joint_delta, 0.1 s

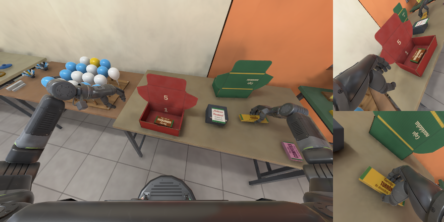R joints 26 53 -12 59 64 -51 -19, 504 -584 29, 0 0 -100, 100 -6 0, 46, tips 16 16 124, 21 77 125, 4 78 125, -12 76 121, -27 75 109. L joints 27 49 -12 110 77 -71 -20, 470 247 212, 16 -18 -97, -66 72 -24, 42, tips 15 -18 125, 21 -75 125, 4 -75 125, -12 -76 122, -28 -78 109. Torso joints 324. Base. Head 0 50. Camera 78 -1 632, 63 0 -78, 0 -100 0

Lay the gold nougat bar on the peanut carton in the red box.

R504546513577499439558485t500508499i500495500m500500499r500498500l500501500 L500500500500500500500501t500500500i500500500m500500500r500500500l500500500 B500500500 E500499
